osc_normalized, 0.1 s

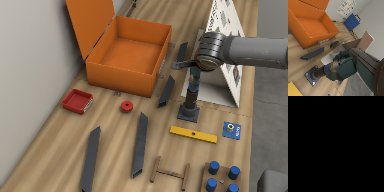R 411 -240 1008, 0 0 -100, 17 -99 0, 38, tips 13 14 105, 20 65 105, 5 64 105. Base. Camera 388 436 1608, 17 -68 -71, -96 -27 3

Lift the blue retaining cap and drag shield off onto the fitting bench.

[0.000, 0.005, 0.003, 0.006, 0.001, -0.304, 0.04, 0.000, 0.000, 0.000, 0.000, 0.000, 0.000, 0.000, 0.000, 0.000, 0.000, 0.000, 0.000]
